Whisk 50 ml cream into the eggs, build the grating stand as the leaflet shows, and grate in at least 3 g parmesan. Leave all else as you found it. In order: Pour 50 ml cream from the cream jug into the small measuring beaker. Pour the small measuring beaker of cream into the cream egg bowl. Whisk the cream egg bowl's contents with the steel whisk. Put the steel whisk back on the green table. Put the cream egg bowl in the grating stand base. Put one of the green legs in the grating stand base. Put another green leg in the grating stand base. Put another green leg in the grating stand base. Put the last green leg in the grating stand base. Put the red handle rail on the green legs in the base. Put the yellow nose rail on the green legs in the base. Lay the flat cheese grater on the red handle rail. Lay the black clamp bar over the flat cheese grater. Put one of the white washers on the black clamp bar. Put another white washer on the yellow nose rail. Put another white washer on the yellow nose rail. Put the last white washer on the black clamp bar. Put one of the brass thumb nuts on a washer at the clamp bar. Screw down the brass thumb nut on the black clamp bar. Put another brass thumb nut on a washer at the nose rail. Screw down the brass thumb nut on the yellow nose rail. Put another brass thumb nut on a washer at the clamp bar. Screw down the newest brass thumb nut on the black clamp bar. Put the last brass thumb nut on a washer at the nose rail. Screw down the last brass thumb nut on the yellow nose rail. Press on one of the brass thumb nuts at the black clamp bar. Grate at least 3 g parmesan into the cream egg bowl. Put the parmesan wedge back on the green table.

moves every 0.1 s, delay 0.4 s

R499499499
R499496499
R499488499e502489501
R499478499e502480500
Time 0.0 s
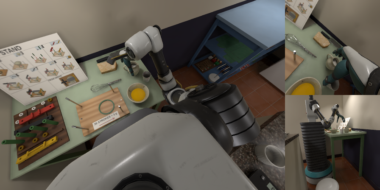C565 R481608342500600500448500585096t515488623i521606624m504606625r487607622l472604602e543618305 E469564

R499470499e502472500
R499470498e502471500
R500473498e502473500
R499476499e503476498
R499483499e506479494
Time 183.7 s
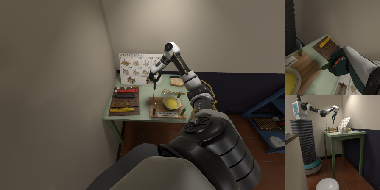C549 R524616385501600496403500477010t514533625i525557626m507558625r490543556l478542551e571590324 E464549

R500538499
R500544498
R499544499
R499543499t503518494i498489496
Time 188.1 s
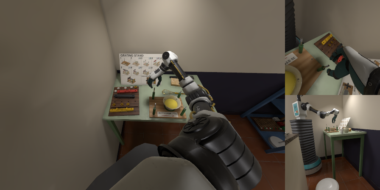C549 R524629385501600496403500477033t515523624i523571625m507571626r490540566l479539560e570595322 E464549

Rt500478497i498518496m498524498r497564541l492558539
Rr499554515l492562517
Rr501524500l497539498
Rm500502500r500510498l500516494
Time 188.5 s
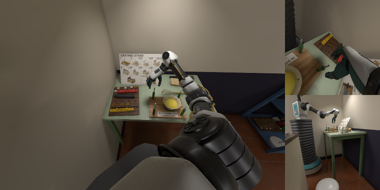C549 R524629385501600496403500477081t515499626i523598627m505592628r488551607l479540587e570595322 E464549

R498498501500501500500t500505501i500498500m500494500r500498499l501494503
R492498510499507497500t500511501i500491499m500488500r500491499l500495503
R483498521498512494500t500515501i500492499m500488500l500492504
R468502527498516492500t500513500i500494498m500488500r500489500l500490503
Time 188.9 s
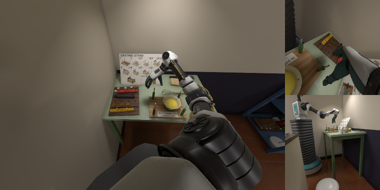C549 R524629385501600496403500477096t515488623i521601626m504606625r488603623l472601604e570595322 E464549

R456508526499518493500t500512500i500491499m500488500r500488500l500489502
R449515520500519495500t500513500i500488500m500488500r500488500l500488501
R449519513502519498500t500513500i500487500m500488500r500489500l500494500
R451522506504519502500t500502500i500499500m500499500r500494500l500498500
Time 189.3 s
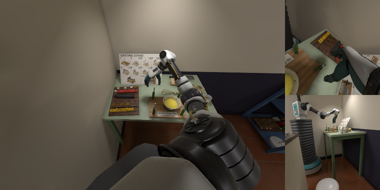C549 R519629392506600493401505490074t515503624i521591625m504592625r488594622l472592608e558597326 E464549

R454523501505519504500t501508499i500496500m500498500r500494500l500497500
R457524497505519505500t500502500i500496500m500496500r500496500
R460523495505518505500t500503500i500495500m500495500
R473515495503512503500i500499500m500499500
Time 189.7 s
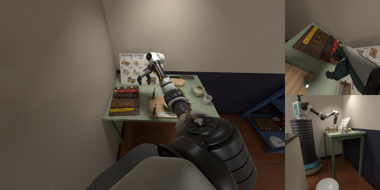C549 R501636398507599492401508514048t515516624i521579625m504579625r488580622l472581609e541603326 E464549

R488505497502506502500t500510498i500495499m500498499
R498499499t500499500i500500501m500499500
R501498499t500506500i500496500m500497500
Rt500495501i500502500m500499500
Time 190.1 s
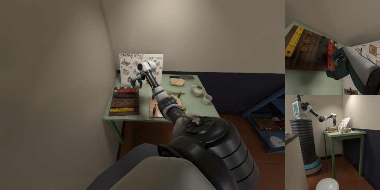C549 R486645397500600496407501536043t515518624i521575625m504576625r488576622l472578609e535611319 E464549

R498499499500504499500
R495500500500512499500
R490501502501518499500
R487503503501521500500
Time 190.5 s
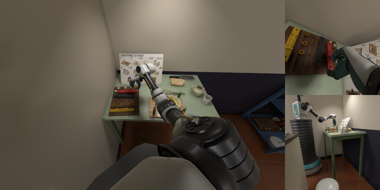C549 R486645397499600497407500537036t515523624i521573625m504574625r488576622l472578609e535612318 E464549

R483504505501522500500
R481504505501522499500
R479504506501521499500
R478505506501521499500
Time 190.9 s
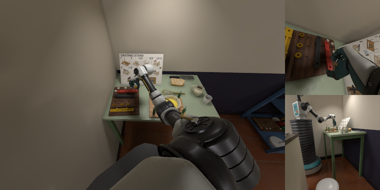C549 R483646398500600497414501551041t515519624i521575625m504574625r488576622l472578609e533614317 E464549

R479506506501522499500
R479506506501522499500
R479506505501522499500
R479506505501521500500
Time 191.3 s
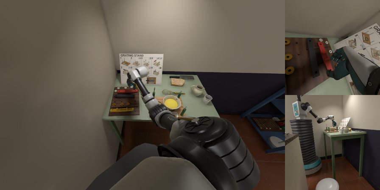C549 R476648401500600498434501575041t515519624i521575625m504574625r488576622l472578609e521616313 E464549

R480506505501521500500
R481507506501522499500
R483507505501522499500
R487508504501522499500
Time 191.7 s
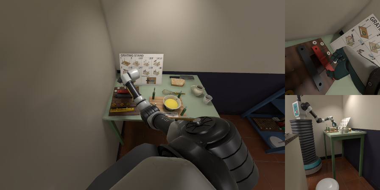C549 R468651404500600499458501591041t515519624i521575625m504574625r488576622l472578609e510614310 E464549

R492507501501517499500
R496503500
R499499499500503500500
hold
